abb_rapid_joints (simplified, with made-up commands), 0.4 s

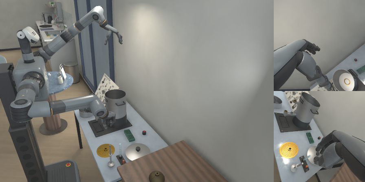R joints -30 90 22 111 112 -53 -38, 458 -442 361, -1 1 -100, 75 67 0, 16, tips 17 31 122, 25 63 124, 6 64 124, -13 40 66. L joints 121 32 -66 41 -98 93 -145, 630 -24 780, 0 0 -100, -100 0 0, 96, tips 17 13 122, 29 -106 123, 6 -107 125, -18 -107 121. Torso joints 785. Base. Camera 251 -1392 1115, 34 82 -46, 93 -38 2
T_ROB_R: MoveAbsJ [-29.9,89.5,22.3,111.1,111.8,-52.8,-38.0], v10, fine, tool0;
T_ROB_R: g_MoveTo 16.2;
T_ROB_R: Set_thumb [17.1,31.0,122.5];
T_ROB_R: Set_index [25.0,63.2,123.7];
T_ROB_R: Set_middle [5.6,64.1,123.6];
T_ROB_R: Set_ring [-13.1,40.2,65.6];
T_ROB_L: MoveAbsJ [121.3,32.2,-66.4,40.9,-98.5,93.3,-145.2], v10, fine, tool0;
T_ROB_L: g_MoveTo 96.0;
T_ROB_L: Set_thumb [16.8,12.6,122.0];
T_ROB_L: Set_index [29.1,-106.0,123.5];
T_ROB_L: Set_middle [5.6,-106.9,124.6];
T_ROB_L: Set_ring [-18.0,-107.0,121.0];
Set_torso [784.6];
Set_base [0.0,0.0,0.0];

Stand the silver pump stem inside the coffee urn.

T_ROB_R: MoveAbsJ [-9.4,82.5,-4.6,102.4,110.2,-52.8,-54.3], v300, fine, tool0;
T_ROB_R: g_MoveTo 23.1;
T_ROB_R: Set_thumb [16.6,27.0,123.6];
T_ROB_R: Set_index [24.9,66.5,124.7];
T_ROB_R: Set_middle [5.6,67.1,124.6];
T_ROB_R: Set_ring [-13.1,40.2,67.1];
T_ROB_L: MoveAbsJ [121.4,32.3,-66.3,40.9,-98.4,93.4,-145.3], v10, fine, tool0;
